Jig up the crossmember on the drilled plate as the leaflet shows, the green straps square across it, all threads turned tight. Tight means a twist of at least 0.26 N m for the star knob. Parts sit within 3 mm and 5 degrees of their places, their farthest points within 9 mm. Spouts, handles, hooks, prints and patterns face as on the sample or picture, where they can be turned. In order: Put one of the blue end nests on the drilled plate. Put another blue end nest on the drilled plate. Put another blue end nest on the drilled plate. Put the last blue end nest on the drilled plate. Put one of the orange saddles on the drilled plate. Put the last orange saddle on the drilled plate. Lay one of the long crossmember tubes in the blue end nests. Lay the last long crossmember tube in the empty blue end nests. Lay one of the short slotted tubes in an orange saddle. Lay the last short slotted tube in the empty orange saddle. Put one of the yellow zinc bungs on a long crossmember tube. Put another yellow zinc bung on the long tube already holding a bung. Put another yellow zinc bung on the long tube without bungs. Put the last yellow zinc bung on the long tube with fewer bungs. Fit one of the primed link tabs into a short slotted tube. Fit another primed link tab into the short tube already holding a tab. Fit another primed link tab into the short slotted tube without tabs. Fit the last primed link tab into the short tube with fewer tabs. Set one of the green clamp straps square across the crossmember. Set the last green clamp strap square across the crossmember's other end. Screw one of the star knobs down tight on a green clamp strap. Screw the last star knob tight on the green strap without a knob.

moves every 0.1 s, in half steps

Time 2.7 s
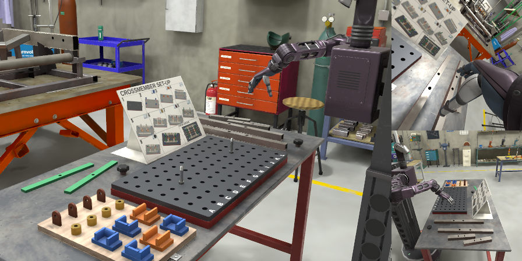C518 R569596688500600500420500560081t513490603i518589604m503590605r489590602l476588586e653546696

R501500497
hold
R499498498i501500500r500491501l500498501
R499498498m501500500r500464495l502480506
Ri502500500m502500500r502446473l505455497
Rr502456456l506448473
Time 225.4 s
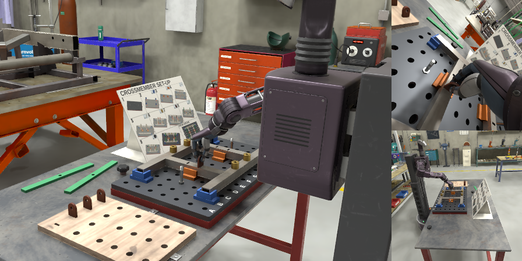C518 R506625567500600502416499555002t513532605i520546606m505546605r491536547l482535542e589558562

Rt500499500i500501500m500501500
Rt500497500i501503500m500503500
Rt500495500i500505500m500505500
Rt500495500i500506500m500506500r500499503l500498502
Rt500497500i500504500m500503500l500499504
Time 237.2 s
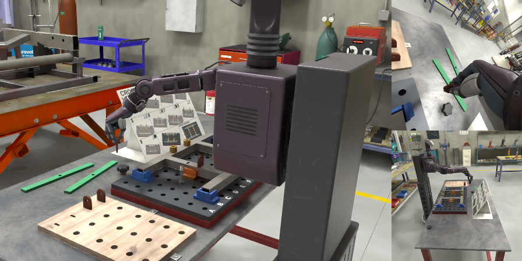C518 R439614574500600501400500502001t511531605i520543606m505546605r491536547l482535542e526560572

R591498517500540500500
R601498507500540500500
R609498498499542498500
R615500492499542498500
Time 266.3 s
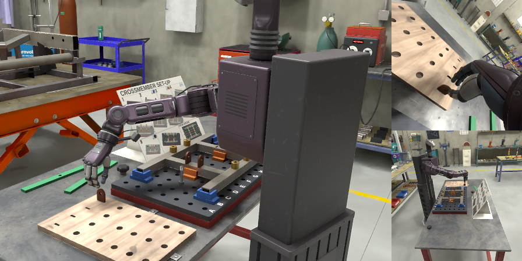C518 R432632531500600500447500415016t513525604i520553605m506553605r492534555l482533550e506578566

R502500499
hold
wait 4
R503500498
hold
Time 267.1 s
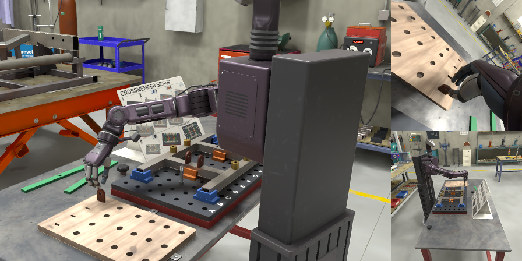C518 R432633531500600500447500415016t513525604i520553605m506553605r492534555l482533550e506578566

hold
hold
R502514496500502500500
R504528495
R504534495500502500500
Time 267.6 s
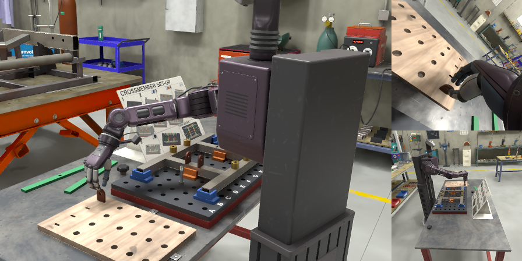C518 R433635530500600500446500416016t513525604i520553605m506553605r492534555l482533550e506580566

R503530498t500504500i500496500m499496500
R502520499
R501510497i500496500m500496500
Rt500503500i500495500m500496500
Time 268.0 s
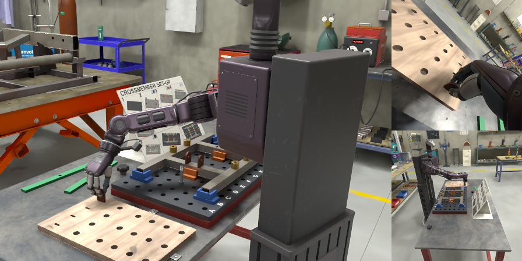C518 R433640530500600500446500416008t513529604i520550605m505550605r492534555l482533550e507583565

Rt500503500m500496500
Rt500503500i500495500m500496500
Rt500499500i500495500m500496500
Rt500502499i499499499m500499499
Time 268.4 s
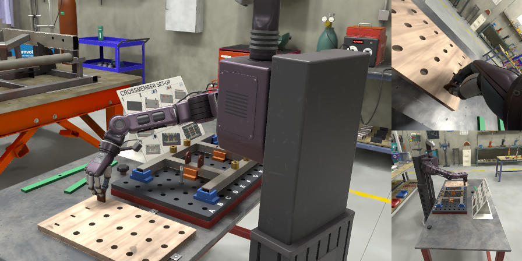C518 R433640530500600500446500416004t513530605i521546606m505546605r492534555l482533550e506583565

Rt501508497i498497498m500498498r500500499l500500499
R500492500t502515495i498497498m500497498r500500497l500500498
R502482499i499495498m499496498l501500498e499484510
R502470499t501512496m499495498l501500498
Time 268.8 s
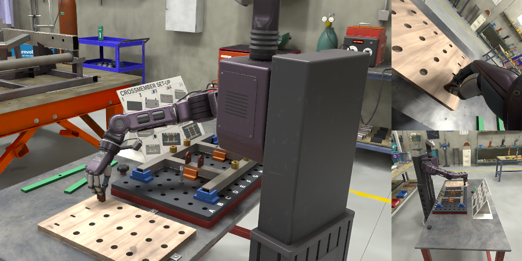C518 R433638530500600500446500416002t513532604i520546605m505546605r492534553l482533548e506581565

R502464499i499493497r500500498l501501498
R501458497r500500498l500500498
R501462497r500500498l500500498
R501474497
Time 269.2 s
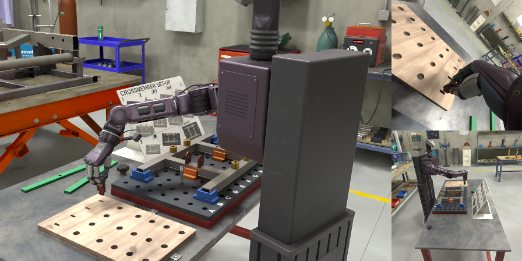C518 R433631530500600500446500416002t513532604i520545605m505546605r492534551l482533546e506577568

Ri499494498r500500498l500500498
hold
hold
R501478502500502500500i498494498m500494497r499501498l500501499
